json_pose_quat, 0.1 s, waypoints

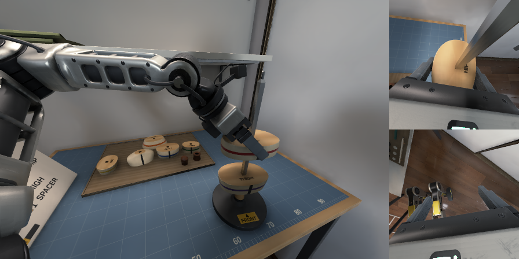R 287 -337 861, 0 0 -100, 0 -100 0, 110. L 417 58 955, 43 -57 -70, -80 -61 0, 89. Base. Head 28 24. Camera 122 44 1106, 81 43 -41, 47 -88 0
{"right": {"position": [0.287, -0.337, 0.861], "rotation": [0.000, 1.000, 0.000, 0.000], "gripper": 0.110}, "left": {"position": [0.417, 0.058, 0.955], "rotation": [0.171, 0.826, -0.409, 0.347], "gripper": 0.089}, "base": [0.000, 0.000, 0.000], "head": [0.489, 0.417]}

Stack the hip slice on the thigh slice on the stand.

{"right": {"position": [0.287, -0.337, 0.860]}, "left": {"position": [0.418, 0.058, 0.914], "rotation": [0.170, 0.828, -0.401, 0.354], "gripper": 0.079}, "head": [0.490, 0.419]}
